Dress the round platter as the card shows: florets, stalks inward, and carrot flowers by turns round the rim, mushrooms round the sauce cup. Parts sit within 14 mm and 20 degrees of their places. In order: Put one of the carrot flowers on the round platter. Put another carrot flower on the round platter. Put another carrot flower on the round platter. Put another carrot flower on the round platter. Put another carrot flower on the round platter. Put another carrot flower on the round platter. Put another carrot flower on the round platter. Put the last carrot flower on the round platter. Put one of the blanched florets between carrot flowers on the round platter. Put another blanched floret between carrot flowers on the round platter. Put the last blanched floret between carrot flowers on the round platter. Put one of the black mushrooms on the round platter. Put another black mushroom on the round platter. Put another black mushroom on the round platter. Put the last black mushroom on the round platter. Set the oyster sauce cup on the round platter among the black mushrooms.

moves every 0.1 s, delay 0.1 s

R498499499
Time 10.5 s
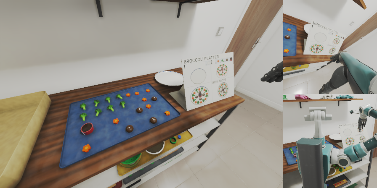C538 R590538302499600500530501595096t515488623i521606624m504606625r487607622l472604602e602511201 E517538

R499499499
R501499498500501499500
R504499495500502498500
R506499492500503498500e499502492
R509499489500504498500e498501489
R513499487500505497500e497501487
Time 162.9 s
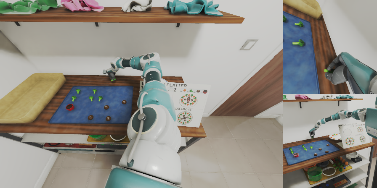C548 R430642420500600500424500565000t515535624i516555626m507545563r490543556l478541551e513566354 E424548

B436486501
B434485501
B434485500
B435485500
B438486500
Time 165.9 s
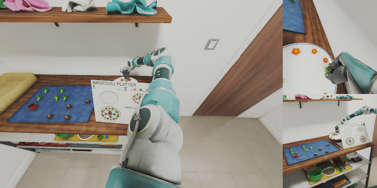C548 R464646429500600500431500572000t516535624i517555626m507545563r490543556l478541551e524558352 E424548

R521517503
R511518501500501500500
R504518499
R501516498
R500511498501500500500
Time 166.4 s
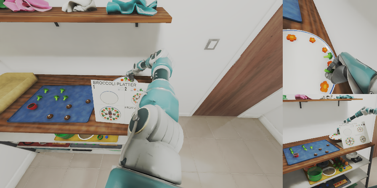C548 R471656430500600500432500573000t516535624i517555626m507545563r490543556l478541551e521561353 E424548

R499506498
R500502498
hold
hold
R499500497t501509497i501491497
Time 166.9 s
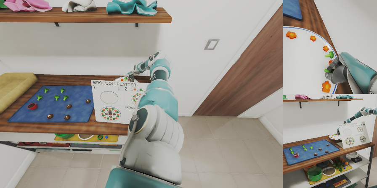C548 R471657431500600500432499573000t516535625i517555626m507545563r490543556l478541551e520563353 E424548

R499499497t500503499i500497499
Rt500499500i500501500
R499498497t500499500i500502500
Rt500499500i500502500
R499496498t500498500i500503500
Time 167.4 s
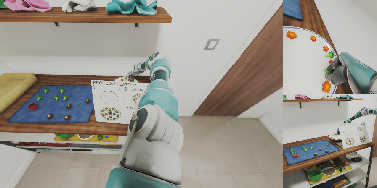C548 R471657430500600500432500573003t516533625i516557626m507545563r490543556l478541551e520562353 E424548

R500493498t500495500i499508500m500500502r500499501l500499501
R500490498t500493500i499509500m500501504r501497503l501497503
R499485497t500496500i499506500m500499505r500498506l500499504
R497480495500499500500t500499500m500498507r500499504l501499503
R490477490500496500500r500500503l500501504
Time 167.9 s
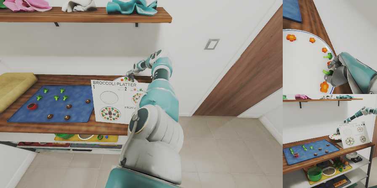C548 R470653430500600500432500573013t515527625i516565626m507545567r490540560l478539554e522560353 E424548

R482476486500492500500m500499505r500500502
R471479479499487500500r500500502l500500503
R463483474499484500500r500500502
R455489470500481500500m499500501r500500502l500500502
R453494468500480500500r500500502l501500501
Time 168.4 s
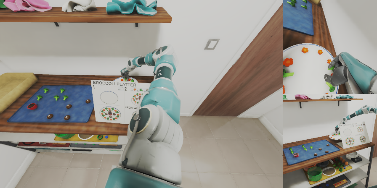C548 R454642420500600500416500554011t515528625i516565626m507543573r490540564l478539558e524557352 E424548

R458498471500481500500r500500502l501500501
R467499476500485500500
R477498484499490500500
R487498489499494500500
R495499494
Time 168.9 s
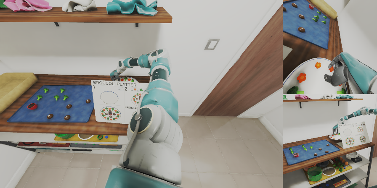C548 R439642410500600500406500533011t515528625i516565626m506543574r490540566l479539559e520560353 E424548

hold
hold
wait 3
R500498499
hold
R500499499
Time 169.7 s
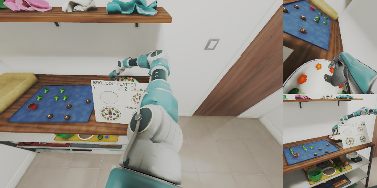C548 R438642410500600500405500532011t515528625i516565626m506543574r490540566l479539559e519561353 E424548

hold
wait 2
B504501499
B510503499
B518505498
B525507497
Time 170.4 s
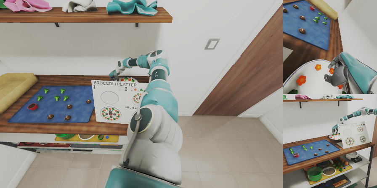C548 R438642410500600500405500532011t515528625i516565626m506543574r490540566l479539559e519561353 E424548

B532509496
B537511495
B542513494
B547514493
B552515493
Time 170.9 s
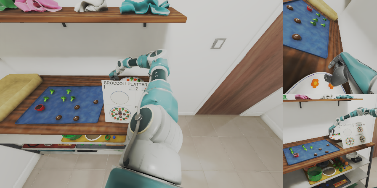C548 R438642410500600500405500532011t515528625i516565626m506543574r490540566l479539559e518561354 E424548

B555516493
B558517492
B559517492
B560518491
B560518492
